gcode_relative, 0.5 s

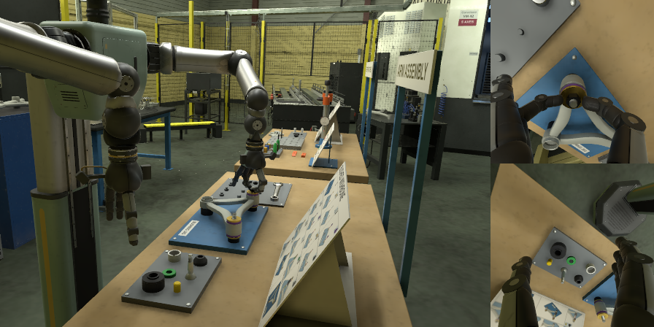R 374 -371 148, -1 0 -100, -71 71 1, 126, tips 0 -75 145, 23 74 147, 0 74 147, -23 74 147. L 511 181 77, 0 -2 -100, 76 -65 2, 26, tips 0 23 128, 23 -93 137, 0 -20 130, -23 -93 137. Base. Camera 857 -1073 499, -28 93 -24, 96 29 3

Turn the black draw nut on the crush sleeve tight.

T2 G91 G1 X0.0 Y-1.7 Z-0.2 A0.4 B1.1 C59.7 S25.2
T2 M100 (index) 0.0 -5.3 -4.3
T2 M100 (ring) 0.0 -4.9 -3.8
